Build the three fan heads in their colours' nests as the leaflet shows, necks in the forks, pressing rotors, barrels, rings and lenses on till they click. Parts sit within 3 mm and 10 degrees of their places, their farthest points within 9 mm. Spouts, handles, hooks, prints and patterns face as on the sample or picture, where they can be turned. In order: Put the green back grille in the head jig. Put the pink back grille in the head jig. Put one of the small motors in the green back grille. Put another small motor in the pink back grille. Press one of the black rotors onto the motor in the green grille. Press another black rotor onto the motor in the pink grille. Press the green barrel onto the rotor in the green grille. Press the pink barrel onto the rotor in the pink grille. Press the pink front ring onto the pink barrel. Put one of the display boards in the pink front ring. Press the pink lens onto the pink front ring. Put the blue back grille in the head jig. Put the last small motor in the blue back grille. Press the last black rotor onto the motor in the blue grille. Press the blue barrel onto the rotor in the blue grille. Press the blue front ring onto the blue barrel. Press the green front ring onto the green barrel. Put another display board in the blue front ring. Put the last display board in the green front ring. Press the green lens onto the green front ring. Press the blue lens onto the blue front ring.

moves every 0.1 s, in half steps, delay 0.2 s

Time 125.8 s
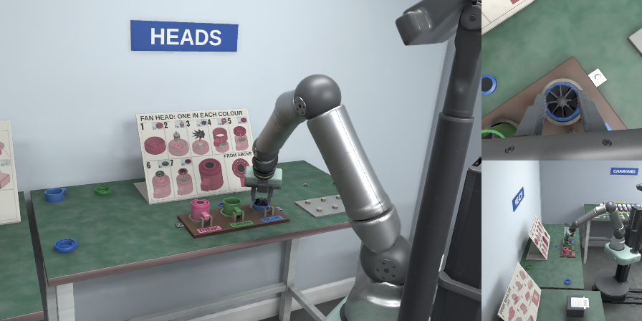C519 R526658599503588547600500493038e543554500

R502540498
hold
hold
R500520498
R500506500494500498514
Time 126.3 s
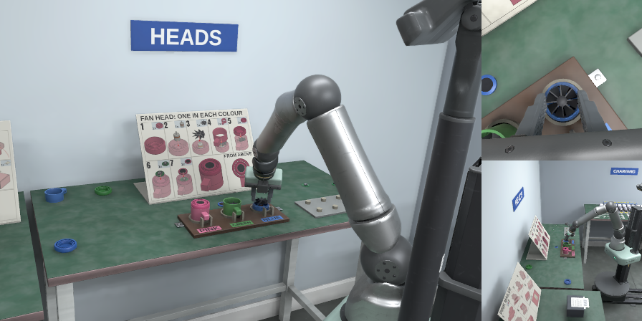C519 R526658599503588548600500493038e543554500

R500502500
R500500502
R500498500498500500500
R500496500
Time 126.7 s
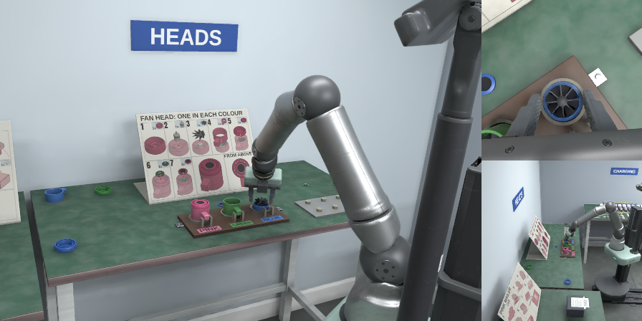C519 R526658599504589545600499493052e544555500

R504480502500502500500
R510464502500506500500
R526462505500518500500e499496484
R542472510500528500540e488502490
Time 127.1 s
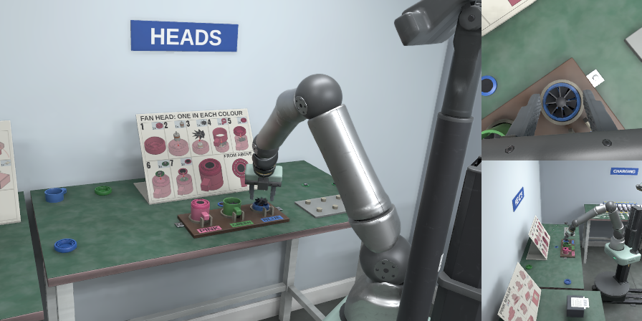C519 R527654599505589545600499491052e545553499

R550486512500534500500
R553498514500536500500
R553506514498534500500
R554506512498534500500
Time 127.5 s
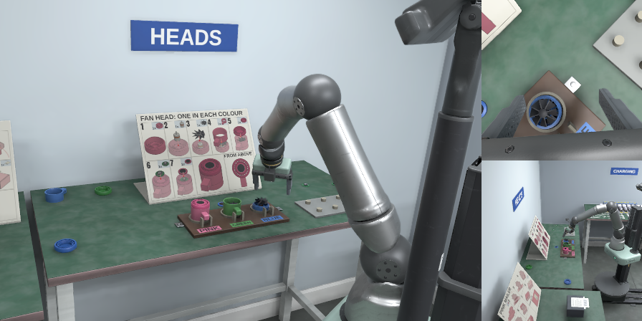C519 R536650601514589543596499471092e543554498

R555504514500534500500
R550506512500534500500
R552506512500534500500
R554506512500534500500
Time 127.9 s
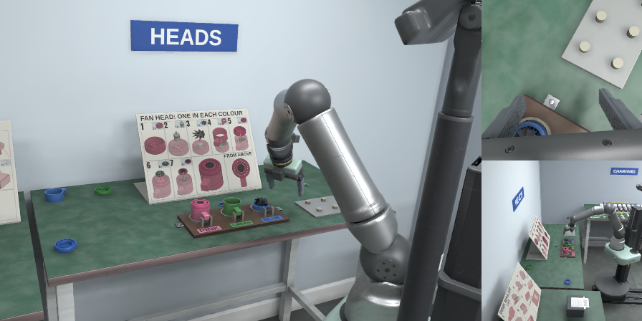C519 R549651605525590536583499444092e538558502

R553506514500534500500
R553504514500536500500
R552506512500534500500
R550508512500532500500
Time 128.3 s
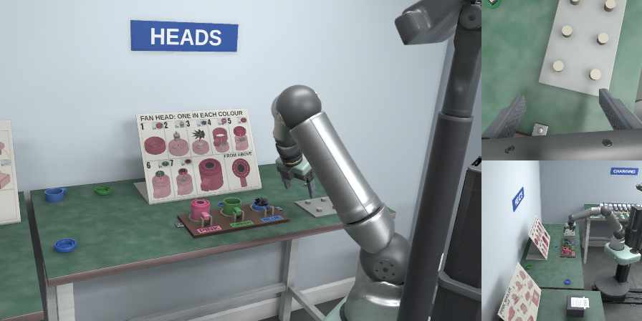C519 R560652607533590529568499426092e535562507

R542514510500528500500
R532518509500522500500
R520520505500514500500
R510520502
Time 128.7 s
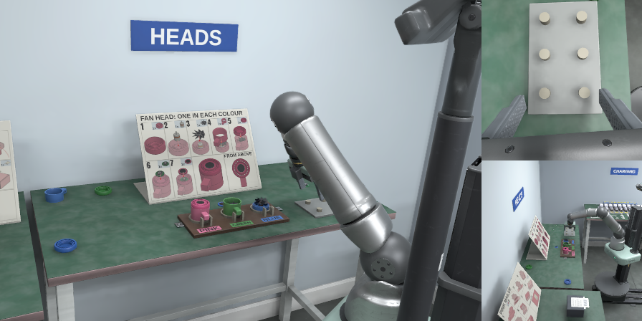C519 R570655610538590521549499413092e533567514

hold
hold
hold
hold
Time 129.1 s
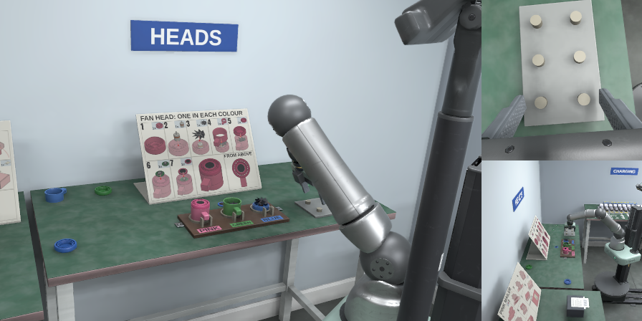C519 R572658610539590519545500411092e532569517

R498514500
R498526500
R498530500
R500526498
R500522498
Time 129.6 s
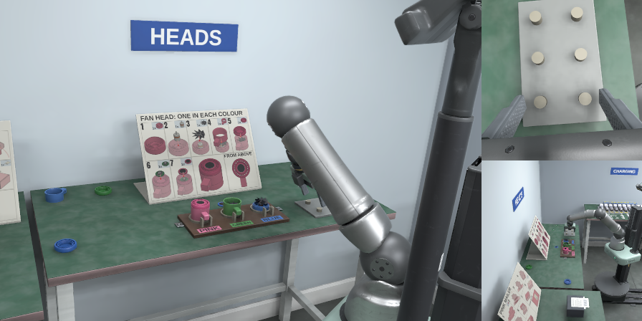C519 R572661610539590519545499411092e531570518

R500514500
R498506500
hold
R500500500
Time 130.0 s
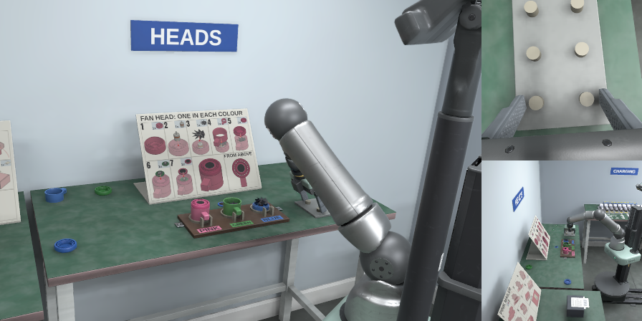C519 R572665610539590519545499411092e530572520

R502500502502500500475
R500500500
hold
hold
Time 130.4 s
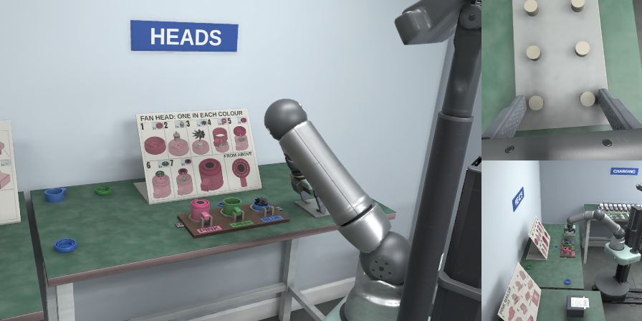C519 R572665610539590520545500411081e530572520

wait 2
R500476500
R500450500
R500418500
R496400498500500500500
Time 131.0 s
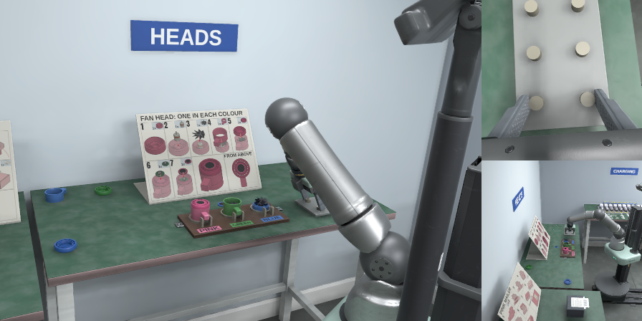C519 R572662610539590520545500411081e531571519

R486394495502496504500
R468400489504492510500
R441418480509486516500
R421442473511480522500
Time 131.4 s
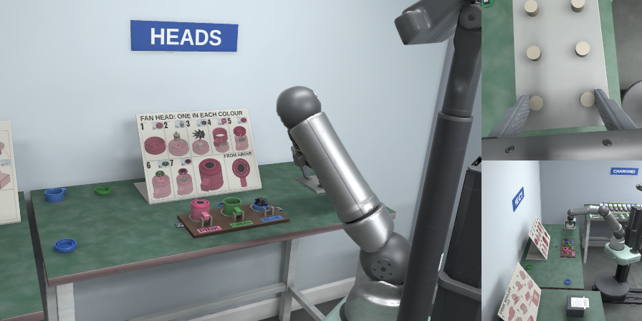C519 R568638609534591522548504412081e538560509

R409462469511478526500e544460438
R409472469509480528500e546466446
R405476470509480530500e552468454
R405474470511480532500
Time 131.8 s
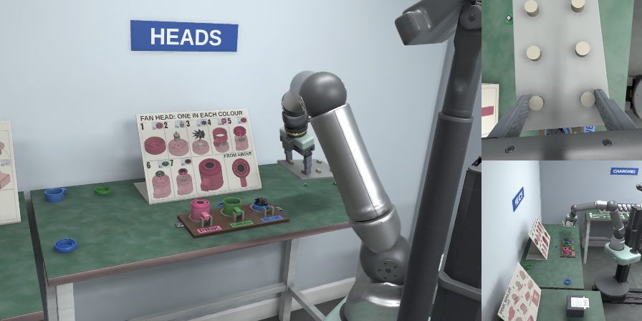C519 R551629603515594532558518420081e546552498

R405474468511482532500
R403474468509482532500
R401476468507482532500
R401476468507484532500
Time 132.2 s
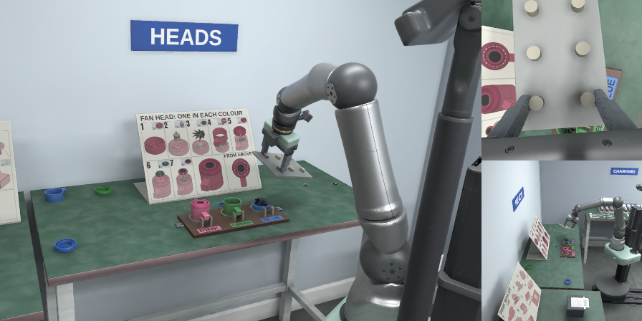C519 R527623595483590539562541433081e561545488

R399474468507486534500
R399472466507486534500
R399472466505486534500
R395472466503488536500
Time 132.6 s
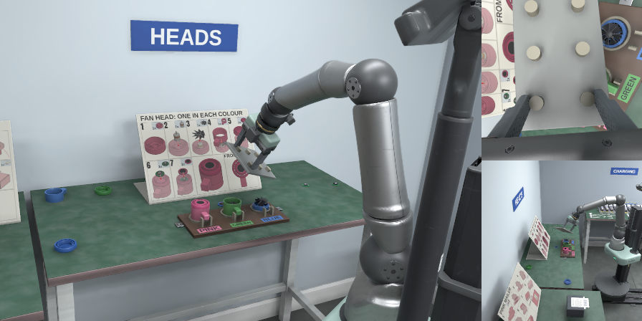C519 R508619588460582540557557441081e568543487

R393474468503490536500
R393474470503490536500
R391476474501492534500
R389476478501494534500
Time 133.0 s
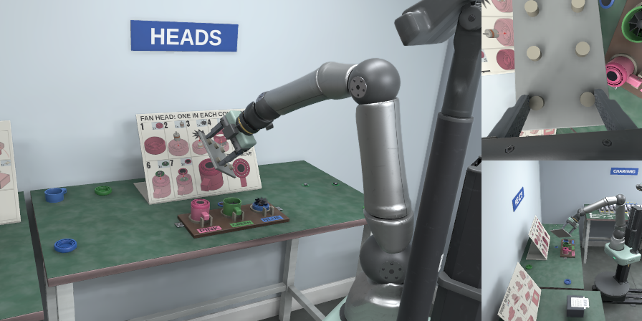C519 R481612580433565536543573448081e568543488

R387476482501494532500
R389476486499496530500e438520510
R388478490497496528500
R388478494497496528500
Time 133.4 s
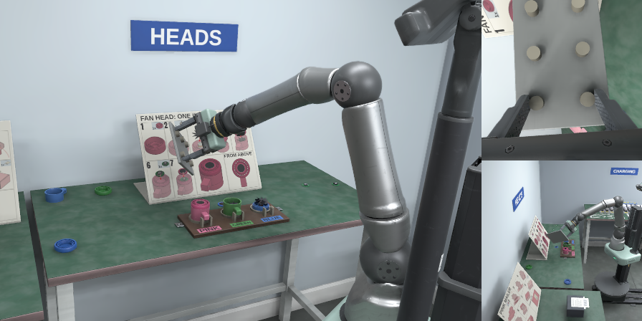C519 R457607576418547532527581448081e557546490

R390480502497498526500
R388482506497500524500
R388482508497500522500
R388482512497500522500
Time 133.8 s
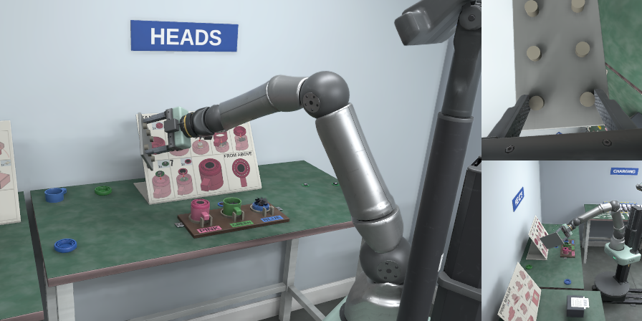C519 R432603575410532529512583446081e542554494

R390484514495500522500
R391486516495500520500
R391484516495500518500
R393484518495502518500
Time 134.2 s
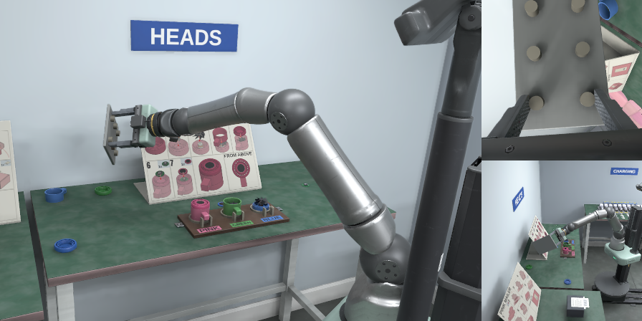C519 R411600577406521528501582443081e530562498

R391486516495502520500
R395490516495500518500
R414506513497500514500
R438522512496502512500
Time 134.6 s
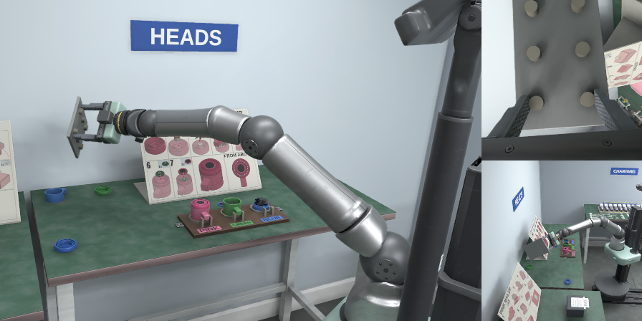C519 R387597580405510528490578439081e516580507

R446530510496502510500
R458556508498502508500
R476586505
R490590502
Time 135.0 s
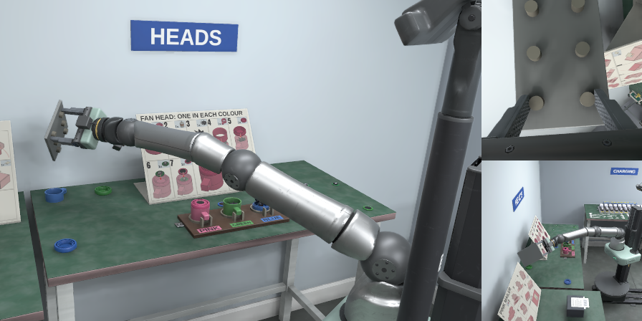C519 R373602582404504529484576437081e507603517

R498580504
R500556502e492518492
R500536500
R500518498
